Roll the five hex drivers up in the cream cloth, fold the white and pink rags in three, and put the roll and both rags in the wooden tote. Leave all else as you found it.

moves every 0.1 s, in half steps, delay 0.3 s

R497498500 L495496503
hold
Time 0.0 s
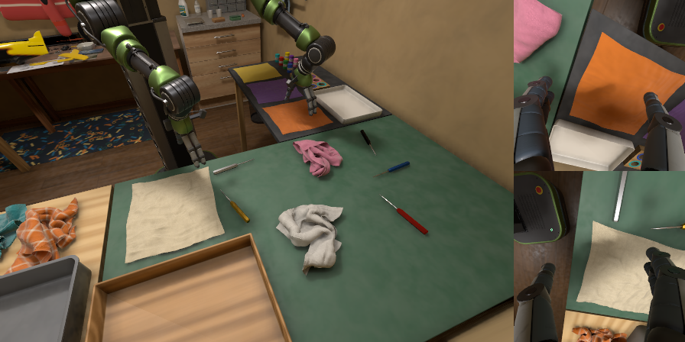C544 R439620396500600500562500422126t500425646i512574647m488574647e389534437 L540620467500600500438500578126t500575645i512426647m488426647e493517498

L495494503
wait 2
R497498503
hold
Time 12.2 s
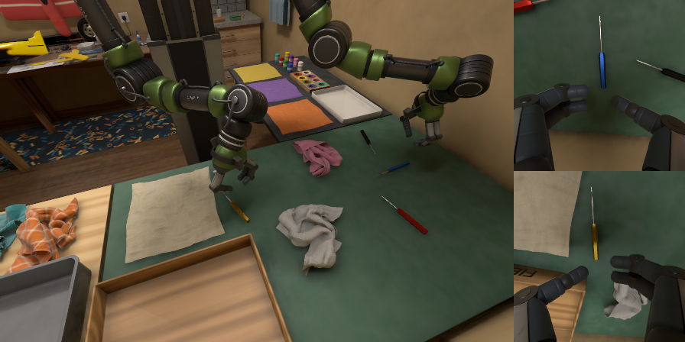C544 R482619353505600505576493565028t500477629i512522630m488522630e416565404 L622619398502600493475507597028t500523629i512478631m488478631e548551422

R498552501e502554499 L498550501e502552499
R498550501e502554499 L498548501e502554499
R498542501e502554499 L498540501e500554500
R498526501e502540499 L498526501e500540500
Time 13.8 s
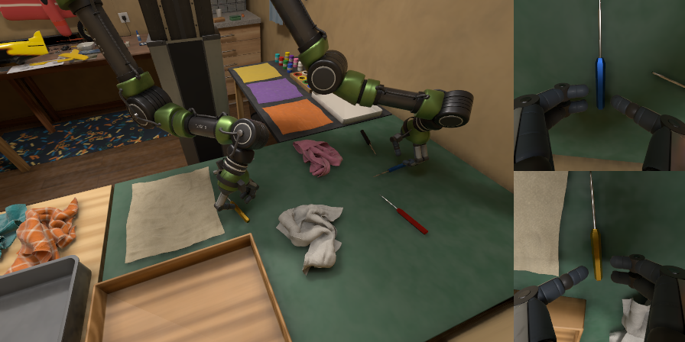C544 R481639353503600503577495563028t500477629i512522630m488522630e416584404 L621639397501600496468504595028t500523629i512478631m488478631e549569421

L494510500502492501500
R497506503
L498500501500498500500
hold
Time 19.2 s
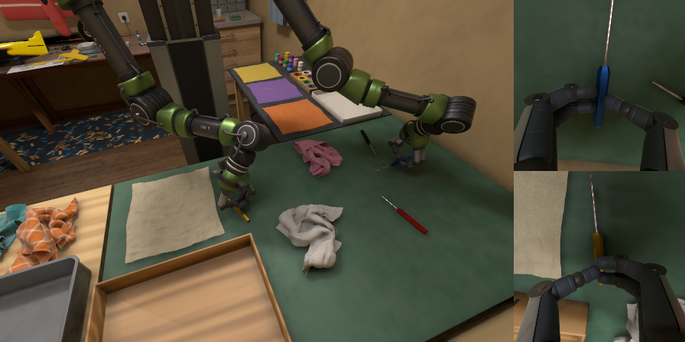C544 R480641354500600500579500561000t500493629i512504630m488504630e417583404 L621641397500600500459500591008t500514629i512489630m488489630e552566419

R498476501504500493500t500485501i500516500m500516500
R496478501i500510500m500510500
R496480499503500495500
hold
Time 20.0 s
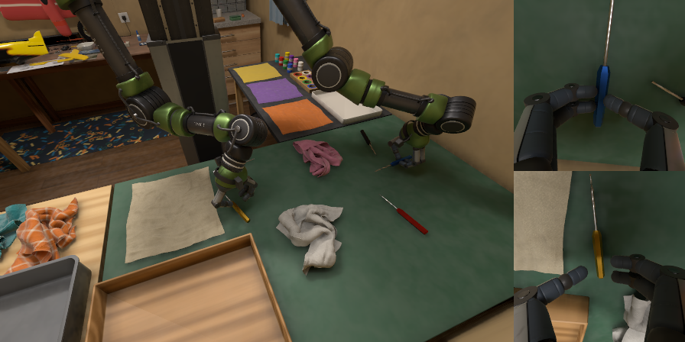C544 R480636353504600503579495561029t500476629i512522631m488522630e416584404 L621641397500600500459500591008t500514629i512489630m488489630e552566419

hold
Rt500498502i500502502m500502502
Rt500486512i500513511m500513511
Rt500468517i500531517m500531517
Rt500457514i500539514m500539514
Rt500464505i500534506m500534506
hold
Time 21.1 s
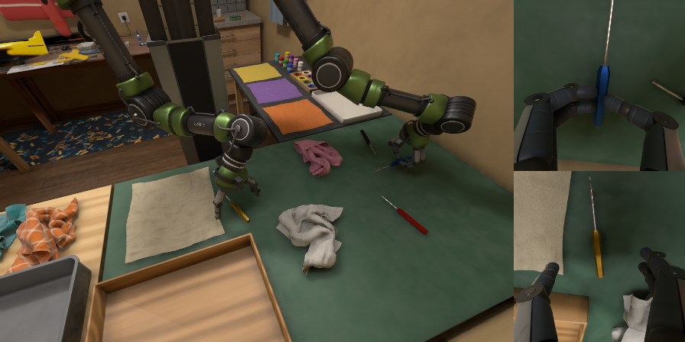C544 R480636353504600503579495561122t500428646i512568648m488568648e416584404 L621641397500600500459500591008t500514629i512489630m488489630e552566419

Rt500512500i500488500m500488500
Rt500512500i500489500m500489500
Rt500511499i500490499m500490499
Rt500511500i500489500m500489500
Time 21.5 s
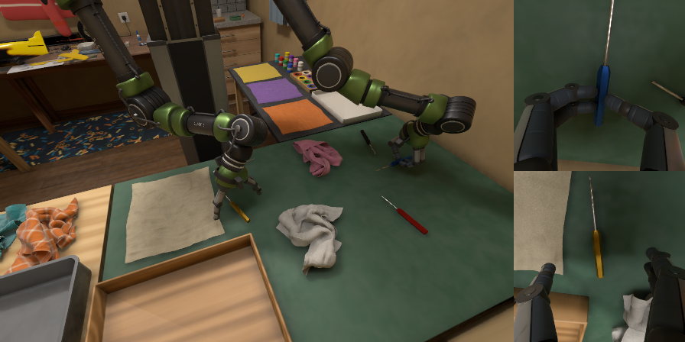C544 R480636353504600503579495561126t500427646i512572647m488572647e416584404 L621641397500600500459500591008t500514630i512489630m488489630e552566419

Rt500511500i500489500m500489500
Rt500512500i500488500m500489500
Rt500512500i500489500m500489500
Rt500512500i500489500m500489500
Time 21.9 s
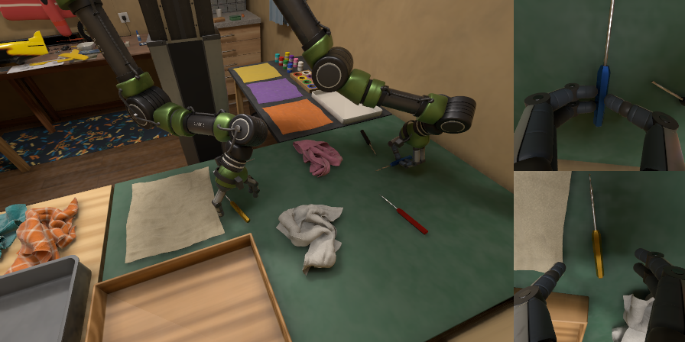C544 R480636353504600503579495561096t500443645i512556647m488556647e416584404 L621641397500600500459500591008t500515630i512489630m488489630e552566419

Rt500512500i500488500m500488500
Rt500512500i500488500m500488500
Rt500512500i500488500m500488500
Rt500512500i500488500m500488500
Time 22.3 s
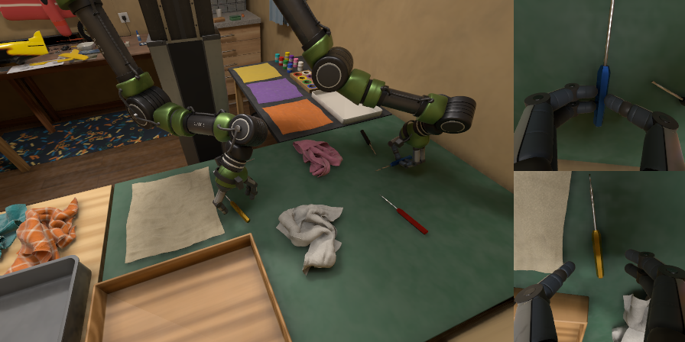C544 R480636353504600503579495561069t500457646i512543647m488543647e416584404 L621641397500600500459500591008t500515630i512489630m488489630e552566419

Rt500503499i500498499m500498499
Rt500507498i500495499m500495499
Rt500501500i500499500m500499500
Rt500505499i500495499m500495499
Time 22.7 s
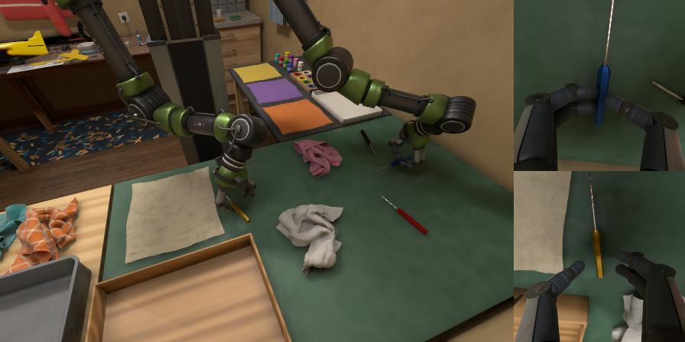C544 R480636353504600503579495561040t500472646i512529647m488529647e416584404 L621641397500600500459500591008t500515630i512489630m488489630e552566419

Rt500507499i500494499m500493499
Rt500500501i500499500m500499500
Rt500503500i500498500m500498500
Rt500496501i500501501m500501501
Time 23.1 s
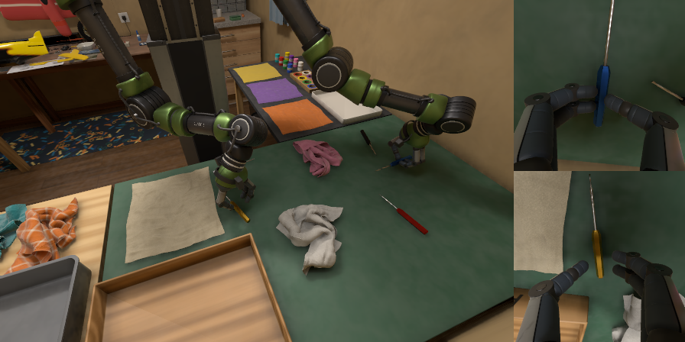C544 R480636353504600503579495561033t500476645i512526646m488526646e416584404 L621641397500600500459500591008t500515630i512489630m488489630e552566419

Ri500500501
hold
hold
R498506501499500502500
R498514501498500501500
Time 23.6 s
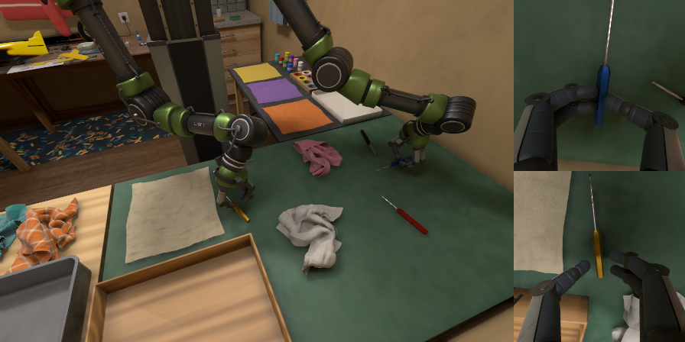C544 R480636353504600503579495561029t500477645i512523646m488523646e416584404 L621641397500600500459500591008t500515630i512489630m488489630e552566419

R498526501497500503500
R498534501495500505500
R498536501495500505500
R499534502497500505500
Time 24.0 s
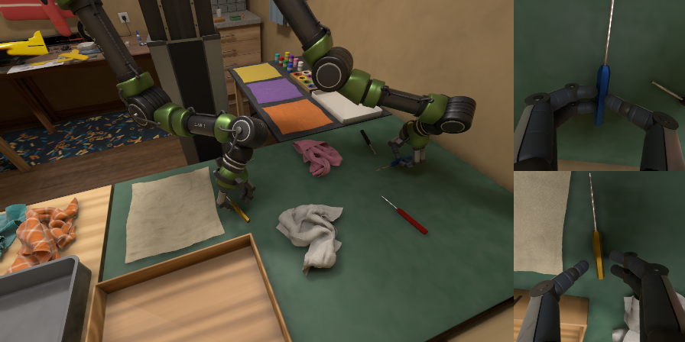C544 R480637353503600503579496561030t500476645i512523647m488523647e416584404 L621641397500600500459500591008t500515630i512489630m488489630e552566419

R498526501
R498520501
R498514501
hold
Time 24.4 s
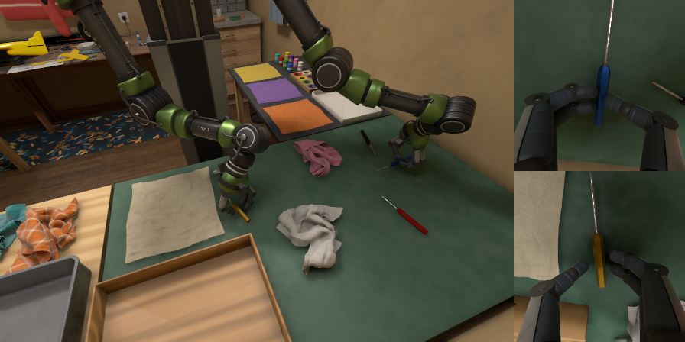C544 R480643353500600500579500561030t500476645i512523647m488523647e417583404 L621641397500600500459500591008t500515630i512489630m488489630e552566419

R498508501
hold
hold
hold
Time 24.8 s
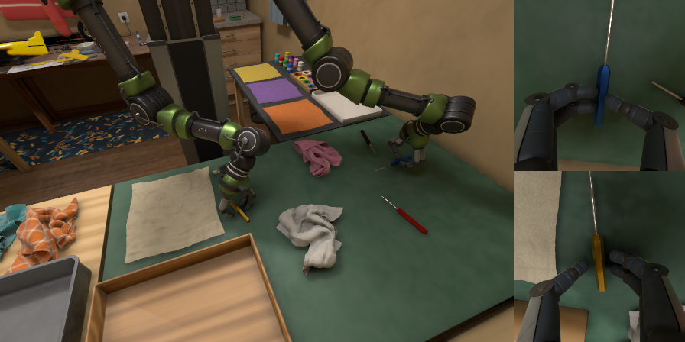C544 R480645353500600500579500561030t500476645i512523646m488523646e417583404 L620641397500600500459500591008t500515630i512489630m488489630e552566419

Rt500504500i500495500m500496500
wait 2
Rt500505500i500495500m500495500
Ri500495500m500496500
Rt500505500i500495500m500496500
Rt500505500i500494500m500495500
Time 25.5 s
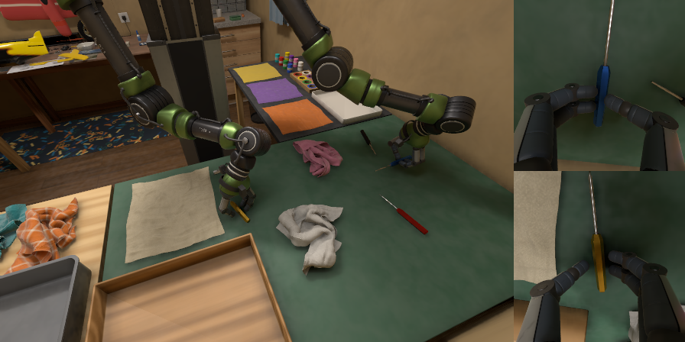C544 R480645353500600500579500561027t500476645i512521647m488520646e418583404 L621641397500600500459500591008t500515630i512489630m488489630e552566418

Rt500505500
Rt500506500i500494500m500495500
Ri500494500m500495500
Rt500506499i500494499m500495500
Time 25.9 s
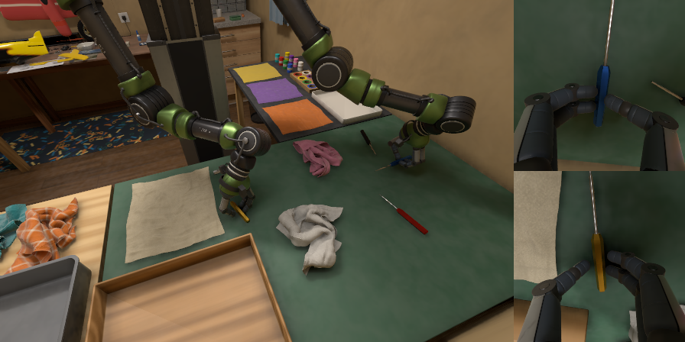C544 R480645353500600500579500561022t500478646i512519647m488515646e418583404 L621641397500600500459500591008t500515630i512489630m488489630e552566418

R499508504501500498500t500507499i500494499m500495500
Rt500502500i500494500m500500499
Rt500502499i500499500m500499499
Rt500506498i500498499m500497499
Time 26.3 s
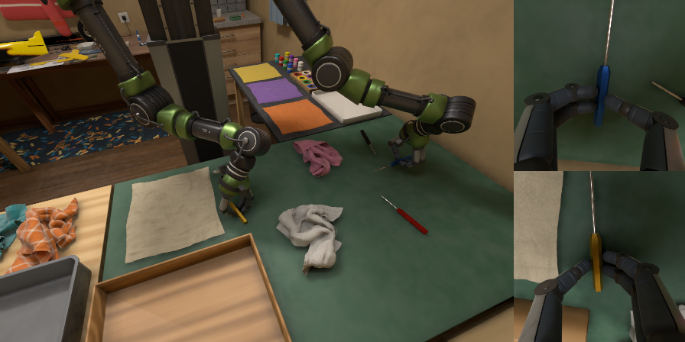C544 R480645353499600500579501561015t500480646i512513647m488510647e418583404 L620641397500600500459500591008t500515630i512489630m488489630e552566418

Rt500510497i500497498m500494498
R499508504t500510497i500496498
hold
Rt500507498i500498499m500497499
hold
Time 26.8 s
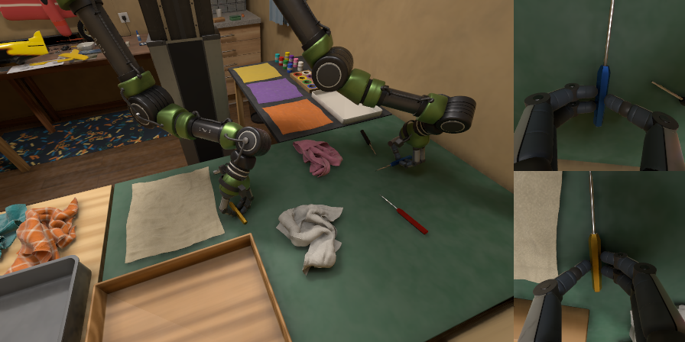C544 R480645353499600499579501561012t500480645i512510646m488508646e418583404 L621641397500600500459500591008t500515630i512489630m488489630e552566418

hold
R499502504
R499498504
R499490504
R497482503
R497474503i500497499m500495499
R498472501t500503499i500497499m500496498
R498472501t500502499m500498499
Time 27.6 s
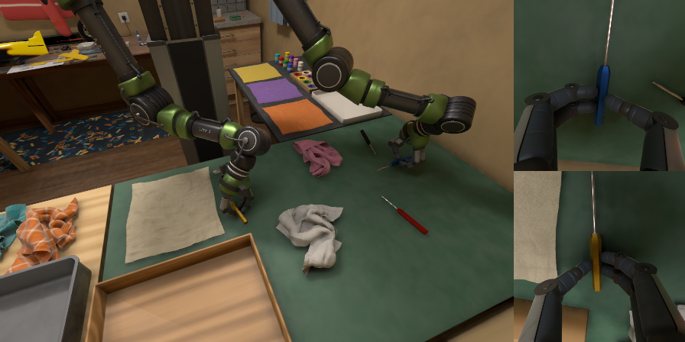C544 R480644353500600500579500561010t500482645i512510646m488509646e417583404 L621641397500600500459500591008t500515630i512489630m488489630e552566419

R498474501t500503499i500498499m500498499
R498476501t500499502i500500501m500501502
R498482501t500500502i500498502m500500502
R498488501t500500502
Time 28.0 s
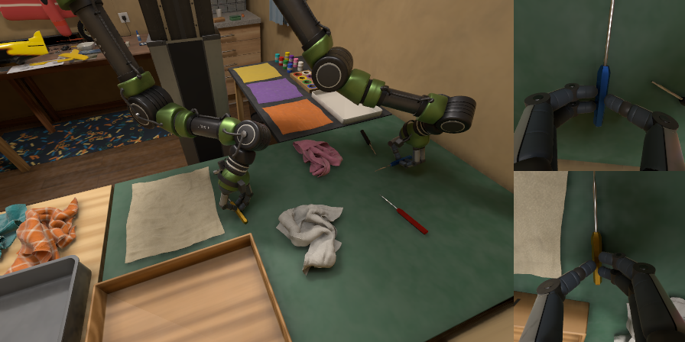C544 R480640354500600500579500561002t500487643i512507645m488504645e417583404 L621641397500600500459500591008t500515630i512489630m488489630e552566419

Rt500503501i500497501
Rt500504500
Rt500505500
Rt500505500
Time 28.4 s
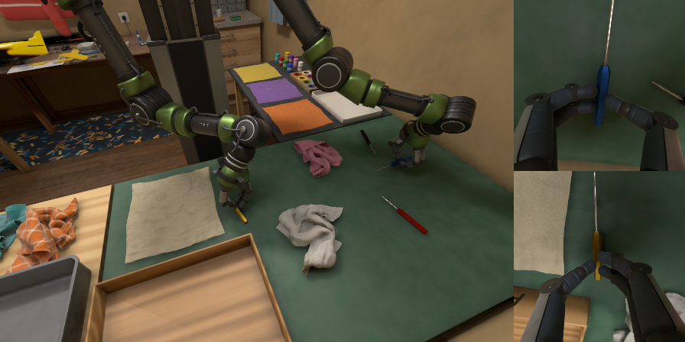C544 R480637354500600500579500561001t500487645i512506647m488505647e417583404 L621641397500600500459500591008t500515630i512489630m488489630e552566419

Rt500501500i500499499m500499500
Rt500497500i500501500m500501500
R498500501t500491500i500508500m500508500
R498502501500502500500t500487500i500516500m500516500
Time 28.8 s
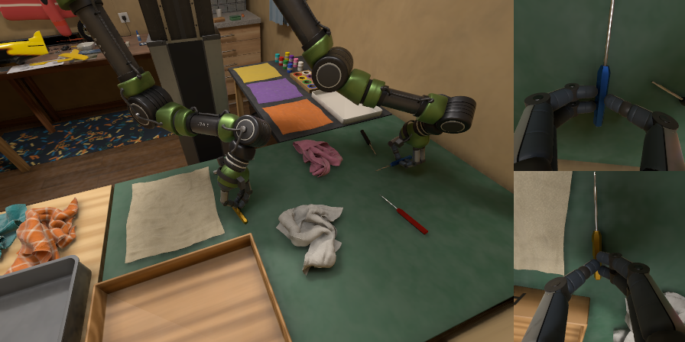C544 R480637354500600500579500561000t500493646i512505647m488504647e417583404 L621641397500600500459500591008t500515630i512489630m488489630e552566419

R496506499500504500500t500488500i500516500m500516500
R496506499t500492500
R496508499500506500500
R496506499
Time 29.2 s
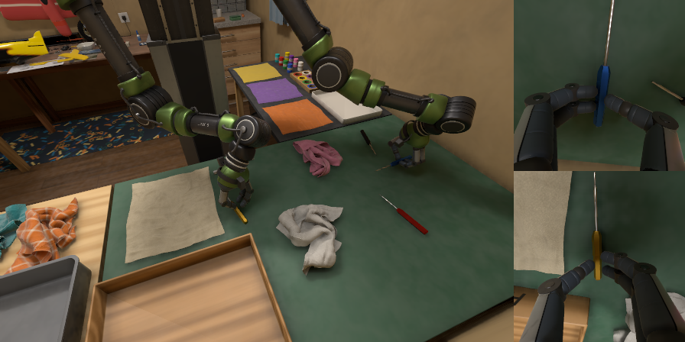C544 R480637354500600500580500561014t500483646i512514647m488514647e417583404 L621641397500600500459500591008t500515630i512489630m488489630e552566419

R496508499500506500500
R496506499
R496508499500504500500
R498508499500504500500
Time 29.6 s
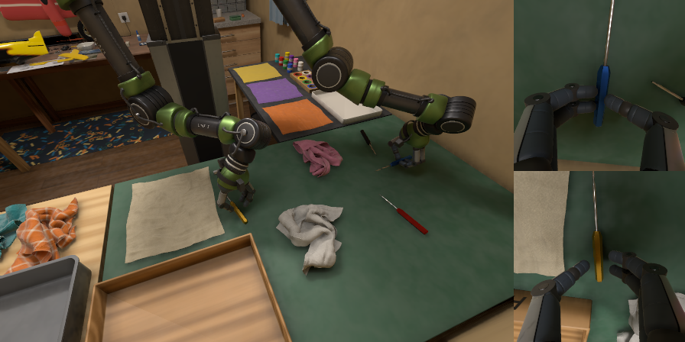C544 R480639353500600500581500558027t500477646i512522647m488522647e417583404 L621641397500600500459500591008t500515630i512489630m488489630e552566419

R498510501
R498512501
R498514501499502498500
R498516501
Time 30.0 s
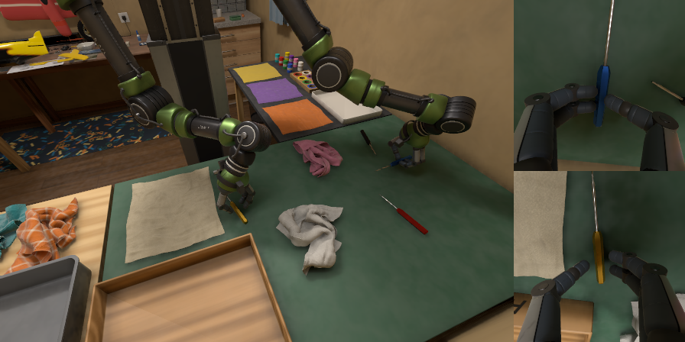C544 R480640353500600500583500556027t500477646i512522647m488522647e418583404 L621641397500600500459500591008t500515630i512489630m488489630e552566419

R498516501
R498514501500500500500
R498512501
hold
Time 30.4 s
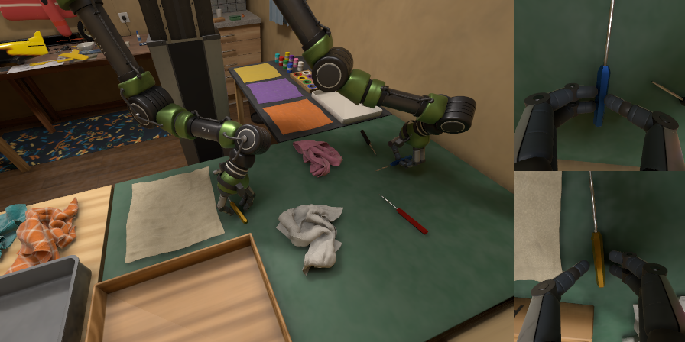C544 R480643353500600500583500555027t500477646i512522647m488522647e418583404 L621641397500600500459500591008t500515630i512489630m488489630e552566419

R498504501
hold
hold
Rt500505500i500495500m500495500
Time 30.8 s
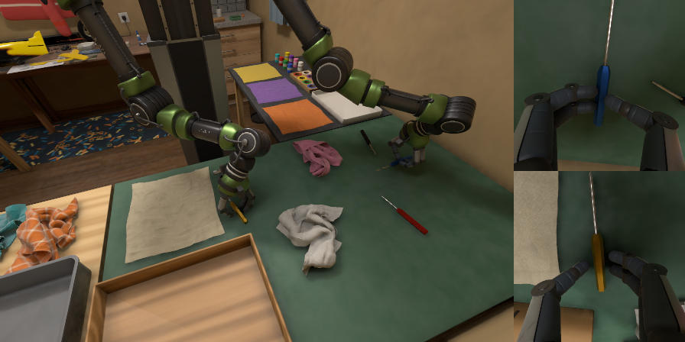C544 R480645353500600500583500556027t500477646i512522647m488522647e418583404 L621641397500600500459500591008t500515630i512489630m488489630e552566419

hold
Rt500505500i500495500m500495500
Rt500505500i500494500m500495500
Rt500506500i500495500m500495500
Ri500494500m500495500
Rt500506500i500494500m500495500
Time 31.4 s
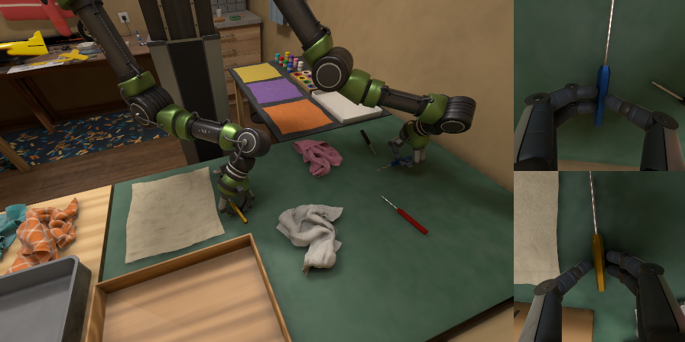C544 R479645353500600500583500556020t500480646i512518647m488517647e418583404 L621641397500600500459500591008t500515630i512489630m488489630e552566419

Rt500503499i500498499m500499499
Rt500509496i500495497m500495497
Rt500507497i500496498m500496498
Rt500507497i500495498
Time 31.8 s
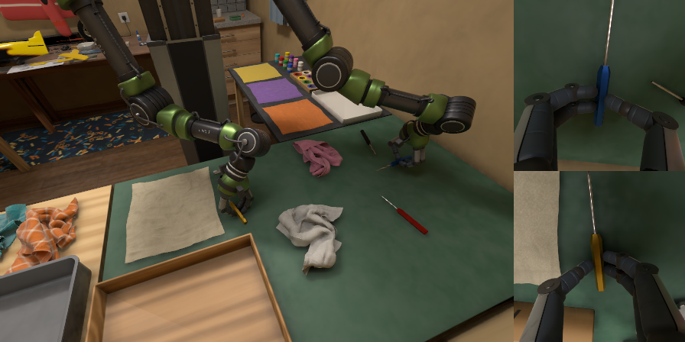C544 R479644353500600500583500556012t500483647i512513648m488513647e418583404 L621641397500600500459500591008t500515630i512489630m488489630e552566419

Rm500495499
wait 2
R498500501
R498498501
R498496501
R498494501
R498494501
R498494501
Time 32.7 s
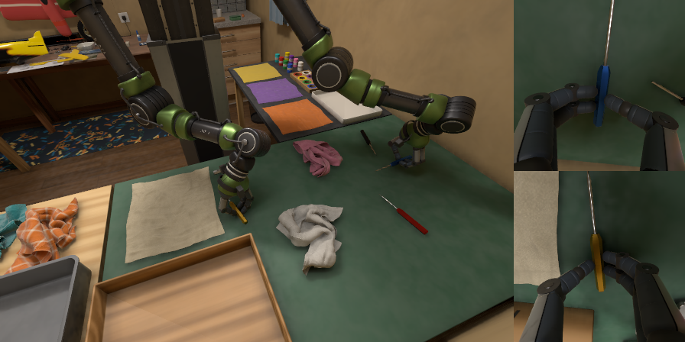C544 R479645353500600500583500556011t500485645i512513647m488513647e418583404 L621641397500600500459500591008t500515630i512489630m488489630e552566419

R498492501
R498488501
R498484501
R498482501t500502500
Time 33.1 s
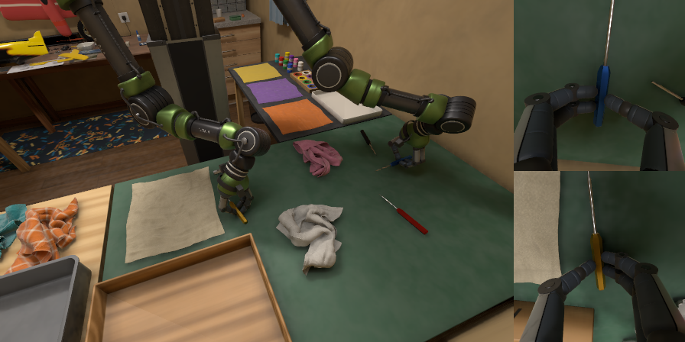C544 R479644353500600500583500556007t500487644i512511646m488511646e418583404 L621641397500600500459500591008t500515630i512489630m488489630e552566419

R499480502t500502500
R499480502t500502500i500498500m500499500
R500482500t500499502i500500502m500499502
R498486499t500501502i500498501m500498501
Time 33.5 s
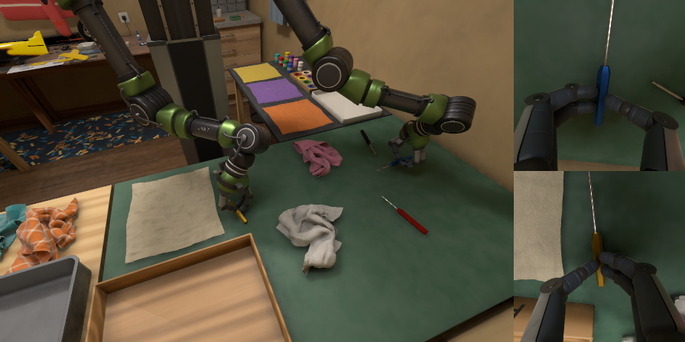C544 R479641353500600500583500556001t500490644i512508645m488508645e417583404 L621641397500600500459500591008t500515630i512489630m488489630e552566419

R498490499i500497501m500497501
R498494501t500504500i500496500m500496500
Rt500504499i500497499m500497499
Rt500509496i500493497m500492497
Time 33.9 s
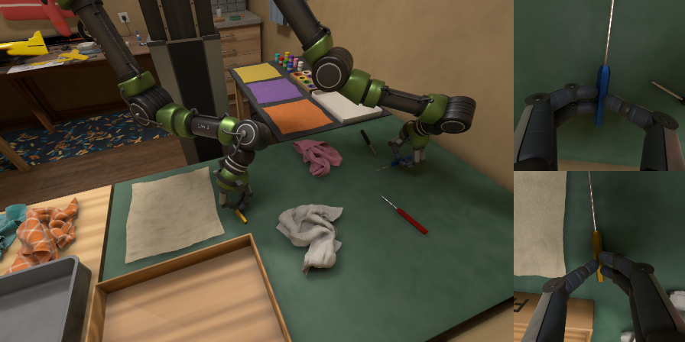C544 R480639353500600500583500556000t500491645i512507646m488507647e418583404 L621641397500600500459500591008t500515630i512489630m488489630e552566419

Rt500514493i500489495m500488495
Rt500511494i500492496m500491496
Rt500494503i500508503m500508503
Rt500471508i500526507m500531507
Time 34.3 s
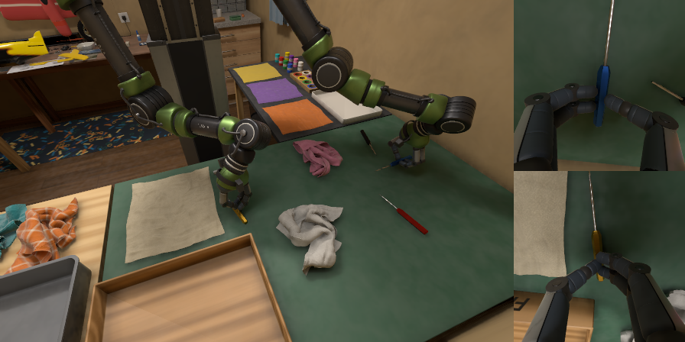C544 R480638353500600500583500556000t500495644i512504646m488503646e418583404 L621641397500600500459500591008t500515630i512489630m488489630e552566419

Rt500448507i500555506m500557505
Rt500440499i500560499m500561498
Rt500461496i500544495
Rt500475494i500524494m500523494
Rt500488496i500511496
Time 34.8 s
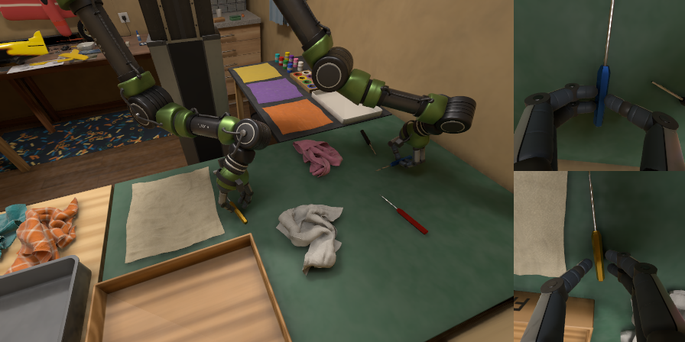C544 R480638353500600500583500556039t500471652i512527653m488529653e418583404 L621641397500600500459500591008t500515630i512489630m488489630e552566419

hold
Rt500505499i500496499m500495499
R495498505t500512500i500489500m500489500
R491500510t500512500i500488500m500490499
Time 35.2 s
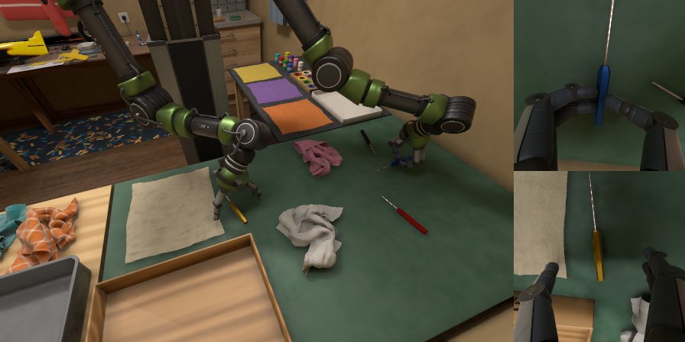C544 R480638353500600500583500556126t500428647i512571648m488572647e418583404 L621641397500600500459500591008t500515630i512489630m488489630e552566419

R488500515t500511499i500489499m500490499
R485500519t500511500i500489500m500490500
R484500521t500512500i500489500m500488500
R484500521t500512500i500488500m500488500
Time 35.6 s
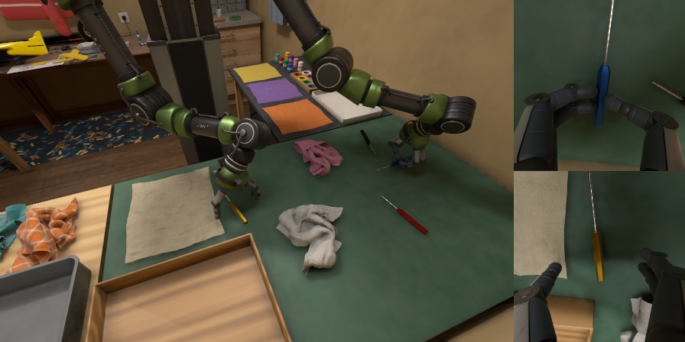C544 R479638353500600500583500556109t500437646i512563647m488563647e417583404 L621641397500600500459500591008t500515630i512489630m488489630e552566419

R484502523t500512495i500488496m500489498
R484502523t500512491i500488492m500488493
R484502523t500513485i500487485m500487487
R484500521t500512488i500489487m500488486
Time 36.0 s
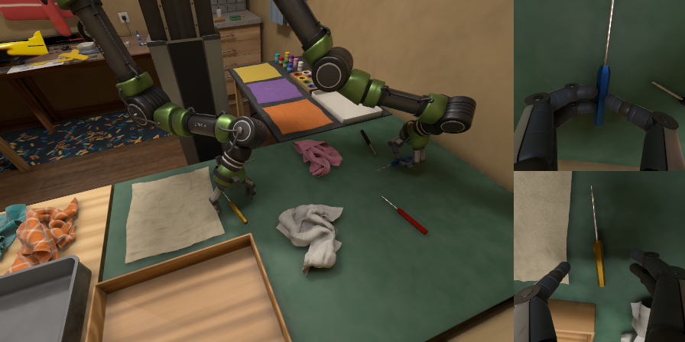C544 R477639356500600500583500556082t500450646i512549647m488550647e414584406 L621641397500600500459500591008t500515630i512489630m488489630e552566419

R484502521t500511493i500490492m500489491
R482502520500498500500t500510497i500490497m500490495
R484504521t500511499i500488499m500490498
R485504517t500506500i500490500m500489500
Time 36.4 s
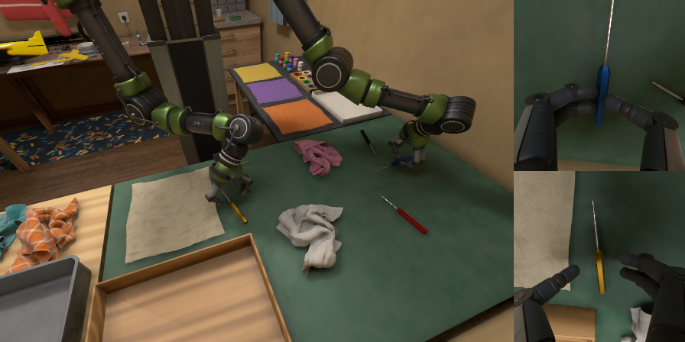C544 R475639360500600500583500556049t500467632i512532633m488533635e411585408 L621641397500600500459500591008t500515630i512489630m488489630e552566419

R489502511t500505500i500495500m500495500
R494500507501500498500t500504500i500497500m500495500
Rt500503498i500498499m500499499
Rt500502500i500499500m500498500
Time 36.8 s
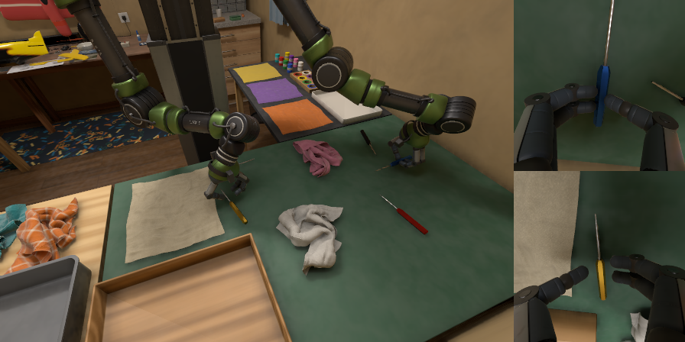C544 R472640363500600500583500556026t500478630i512520631m488522630e408586410 L621641397500600500459500591008t500515630i512489630m488489630e552566419

Ri500499500
hold
hold
R496502501
R495506503
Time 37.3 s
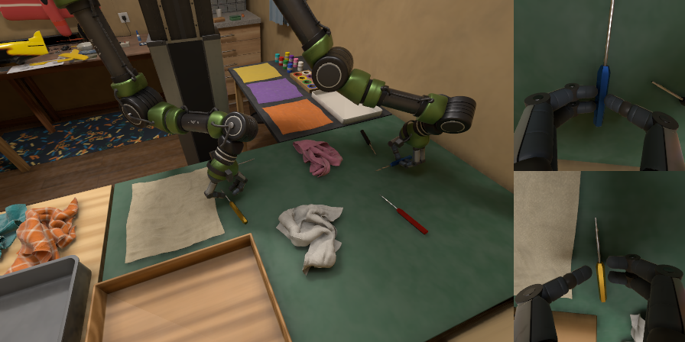C544 R472640364501600500583499556018t500482630i512517630m488517631e407586410 L621641397500600500459500591008t500515630i512489630m488489630e552566419

R494512507501500498500
R491516510503500497500
R491520512
R491520510503500497500
R494520509
